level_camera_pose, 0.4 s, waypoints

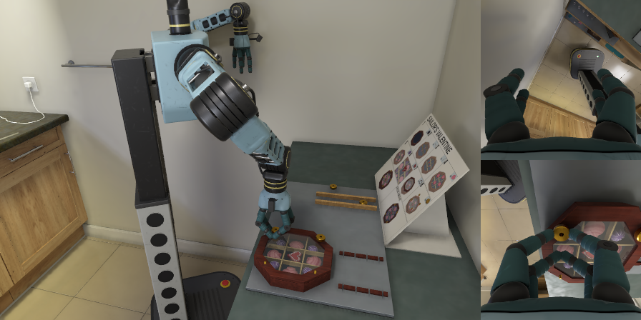R 68 598 753, -2 100 -8, 96 0 -28, 18, tips 18 -16 130, 19 18 131, -19 6 127, -19 -6 127. L -5 286 1474, 0 100 0, 25 0 -97, 106, tips 19 61 131, 19 -61 131, -19 -61 131, -19 61 131. Base. Camera 662, -2 44 90, 100 4 0
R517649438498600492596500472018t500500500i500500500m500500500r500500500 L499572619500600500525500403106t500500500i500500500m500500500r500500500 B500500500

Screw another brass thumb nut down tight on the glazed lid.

R514649441492600498526500404004t500514494i500476490m500491495r500510495 L499572618500600500525500403106
